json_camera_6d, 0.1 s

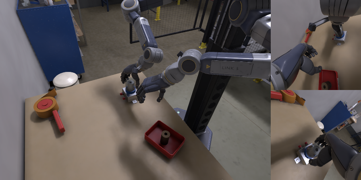R -27 -34 917, -1 74 67, -83 -38 41, 67, tips 14 6 124, 23 89 126, 3 87 126, -13 85 121, -27 87 109. L 66 33 703, -1 74 68, 97 18 -19, 47, tips 15 -16 124, 21 -78 125, 4 -78 125, -12 -79 122, -28 -81 109. Base. Camera 1471, 1 -74 -67
{"right": {"position": [-0.027, -0.034, 0.917], "rotation": [-0.560, 0.555, -0.615, -0.829, -0.383, 0.408], "gripper": 0.067, "thumb": [0.014, 0.006, 0.124], "index": [0.023, 0.089, 0.126], "middle": [0.003, 0.087, 0.126], "ring": [-0.013, 0.085, 0.121], "little": [-0.027, 0.087, 0.109]}, "left": {"position": [0.066, 0.033, 0.703], "rotation": [0.260, -0.653, 0.712, 0.966, 0.183, -0.185], "gripper": 0.047, "thumb": [0.015, -0.016, 0.124], "index": [0.021, -0.078, 0.125], "middle": [0.004, -0.078, 0.125], "ring": [-0.012, -0.079, 0.122], "little": [-0.028, -0.081, 0.109]}, "base": [0.000, 0.000, 0.000]}

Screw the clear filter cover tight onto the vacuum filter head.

{"right": {"position": [-0.027, -0.035, 0.917], "rotation": [-0.560, 0.555, -0.615, -0.829, -0.384, 0.408], "gripper": 0.066, "thumb": [0.015, 0.006, 0.124], "index": [0.021, 0.087, 0.126], "middle": [0.004, 0.086, 0.125], "ring": [-0.013, 0.086, 0.121], "little": [-0.027, 0.089, 0.109]}, "left": {"position": [0.066, 0.033, 0.703], "rotation": [0.260, -0.652, 0.712, 0.966, 0.183, -0.185], "gripper": 0.047, "thumb": [0.016, -0.016, 0.124], "index": [0.021, -0.078, 0.125], "middle": [0.004, -0.078, 0.125], "ring": [-0.012, -0.078, 0.122], "little": [-0.027, -0.081, 0.109]}, "base": [0.000, 0.000, 0.000]}
